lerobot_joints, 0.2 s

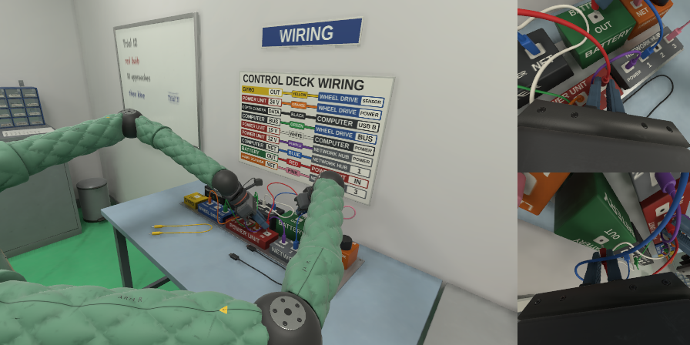R joints 83 40 -77 76 109 -65 -43, 985 -181 120, 19 63 -76, -96 29 0, 12. L joints 103 22 -110 100 62 -44 57, 862 -124 81, 54 -41 -74, -61 -80 0, 11. Torso joints 530. Base. Camera 299 -764 587, 60 73 -34, 78 -62 4
{"right_j1.pos": 83.2, "right_j2.pos": 40.0, "right_j3.pos": -77.4, "right_j4.pos": 75.8, "right_j5.pos": 109.2, "right_j6.pos": -64.7, "right_j7.pos": -43.1, "right_grip.pos": 11, "left_j1.pos": 102.6, "left_j2.pos": 22.3, "left_j3.pos": -109.7, "left_j4.pos": 100.1, "left_j5.pos": 62.2, "left_j6.pos": -43.6, "left_j7.pos": 57.4, "left_grip.pos": 10, "t1.pos": 529.7, "forward.pos": 0.0, "left.pos": 0.0, "turn_left.pos": 0.0}

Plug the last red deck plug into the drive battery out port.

{"right_j1.pos": 82.7, "right_j2.pos": 40.1, "right_j3.pos": -77.2, "right_j4.pos": 75.9, "right_j5.pos": 109.1, "right_j6.pos": -64.3, "right_j7.pos": -43.4, "right_grip.pos": 0, "left_j1.pos": 101.4, "left_j2.pos": 22.8, "left_j3.pos": -109.4, "left_j4.pos": 100.6, "left_j5.pos": 58.9, "left_j6.pos": -42.8, "left_j7.pos": 59.4, "left_grip.pos": 0, "t1.pos": 529.6, "forward.pos": 0.0, "left.pos": 0.0, "turn_left.pos": 0.0}
